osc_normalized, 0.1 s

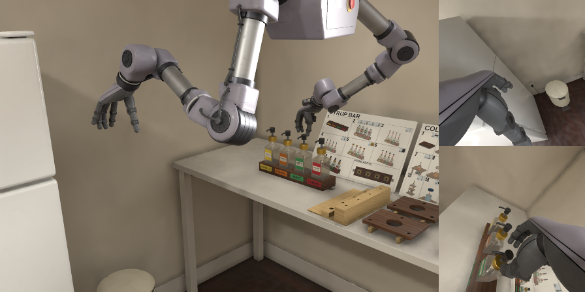R 228 -480 224, 6 1 -100, 82 -57 5, 43, tips 15 18 124, 23 76 125, 5 76 125, -11 40 65, -27 37 59. L 430 330 406, 0 0 -100, -100 0 0, 96, tips 15 12 123, 26 -105 124, 5 -106 125, -16 -106 122, -40 -102 103. Base. Camera -504 1157 703, 56 -78 -29, -82 -57 -4

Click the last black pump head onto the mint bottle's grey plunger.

[-0.040, 0.132, 0.018, 0.007, 0.010, 0.059, 0.10, 0.000, 0.000, 0.000, 0.000, 0.000, 0.000, 0.000, 0.000, 0.000, 0.000, 0.000, 0.000, 0.000, 0.000, 0.000, 0.000, 0.000, 0.000, 0.000, 0.000, 0.000, -1.00, 0.000, 0.000, 0.000, 0.000, 0.000, 0.000, 0.000, 0.000, 0.000, 0.000, 0.000, 0.000, 0.000, 0.000, 0.000, 0.000, 0.000, 0.000]
